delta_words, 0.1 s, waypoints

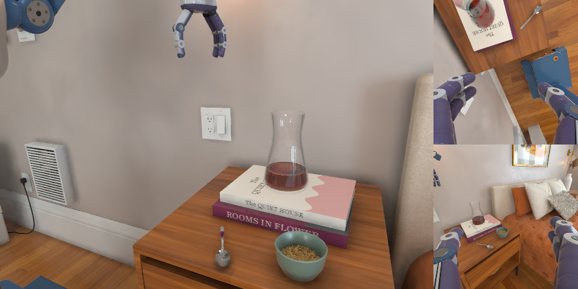R -228 20 227, 92 13 38, 38 -1 -93, 126, tips 0 -75 146, 12 74 147, -12 74 147. L -36 -30 717, 0 100 -2, -77 -1 -64, 95, tips 0 58 146, 12 -53 147, -12 -53 147. Camera 361, -1 28 96, 100 4 0

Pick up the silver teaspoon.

R right 0 tipaway 0 L right 7 down 9 near 25 tipnear 1 cw 33 close 37t500485498i500524484m500524484
